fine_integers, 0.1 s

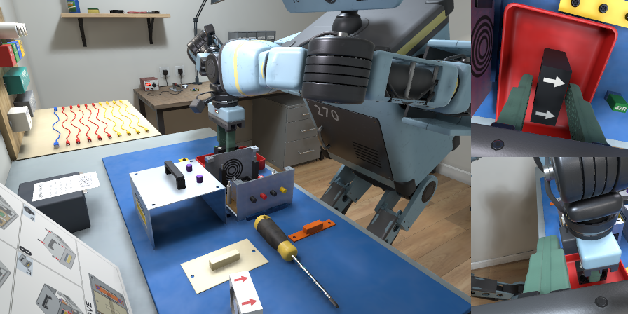R 385 -133 228, 0 93 -37, 100 0 0, 0. L 442 -67 64, 0 0 -100, 0 -100 0, 36. Base. Camera 768 583 365, -44 -80 -40, -88 48 -1
38541,-13259,22784,-14822,-14848,-10041,0,44159,-6689,6441,-31408,28,-38,3575,0,0,0

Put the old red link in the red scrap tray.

38518,-13260,22802,-14821,-14849,-10043,0,44160,-6688,6798,-31409,23,-35,3575,-4,7,0
